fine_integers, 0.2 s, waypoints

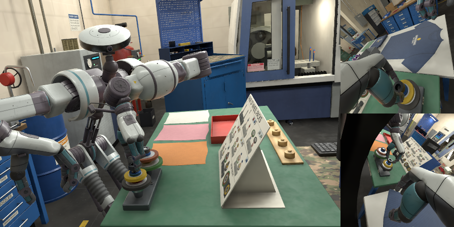R 583 -656 226, 0 -1 -100, 32 95 -1, 58, tips 21 18 154, 30 97 155, 6 97 155. L 574 -356 151, -1 0 -100, -92 40 1, 19, tips 22 -29 153, 23 -82 155, 9 -56 79. Base. Camera 1184 -946 546, -57 77 -28, 82 57 -11
58297,-65600,22583,5019,31005,-109,5845,2147,1834,15365,3026,9729,15490,567,9710,15479,57427,-35569,15110,17226,-26182,-26,1914,2157,-2925,15303,2312,-8161,15458,872,-5596,7864,0,0,0

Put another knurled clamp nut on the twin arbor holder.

58343,-65539,22556,5014,31041,-1,5819,2154,1811,15365,3023,9747,15491,571,9715,15475,57428,-35568,14810,17256,-26172,-18,335,2269,-4018,15105,2487,-7122,15159,876,-5500,7942,-8,-9,-6
